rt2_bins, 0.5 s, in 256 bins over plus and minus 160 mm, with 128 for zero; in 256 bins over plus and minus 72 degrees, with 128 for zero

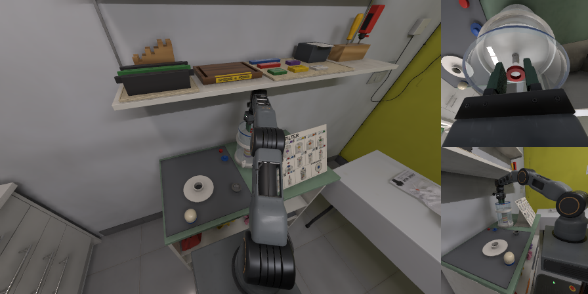R 613 -263 250, 2 2 -100, 0 -100 -2, 34. Base. Camera 19 138 745, 69 -25 -68, -33 -94 0

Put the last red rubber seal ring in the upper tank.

0 129 128 115 128 129 128 188 128 128 128
